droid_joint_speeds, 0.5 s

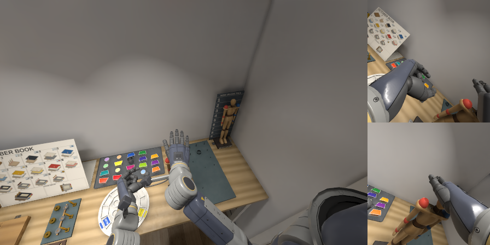R joints -17 1 -26 115 -49 -71 49, 460 -56 1108, 47 -7 -88, 87 -13 48, 30, tips 55 104 74, 27 144 97, 4 154 102, -17 145 97, -39 120 89. L joints 11 -35 -27 119 -57 -18 121, 417 87 1103, 73 -59 -34, -63 -78 0, 19, tips 15 -23 124, 15 -71 126, 7 -44 74, -10 -40 66, -22 -39 60. Torso joints 767. Base. Camera 110 -17 1634, 71 -16 -68, -21 -98 0

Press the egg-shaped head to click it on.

[-0.01, 0.06, -0.01, 0.06, 0.04, -0.09, -0.07, 0.69, 0.000, 0.000, 0.000, 0.000, 0.000, 0.000, 0.000, 0.000, 0.000, 0.000, 0.000, 0.000, 0.000, 0.000, 0.000, 0.00, -0.01, 0.00, 0.01, 0.00, 0.00, 0.00, 0.80, 0.000, 0.000, 0.000, 0.000, 0.000, 0.000, 0.000, 0.000, 0.000, 0.000, 0.000, 0.000, 0.000, 0.000, 0.000, -0.001, 0.000, 0.000, 0.000]
